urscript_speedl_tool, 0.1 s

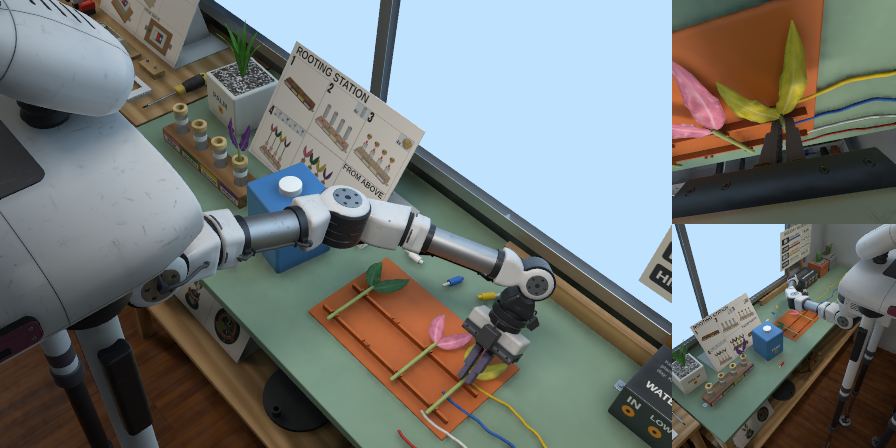R 316 1120 690, -42 82 -39, 67 -1 -74, 7. Base. Camera 1156, 4 72 69, 100 -6 0

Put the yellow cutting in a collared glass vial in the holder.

speedl(in_tool([-0.063, -0.001, -0.090, 0.00, 0.00, 0.00]), a=5)
rq_move(255)
set_base([0.000, 0.000, 0.00])
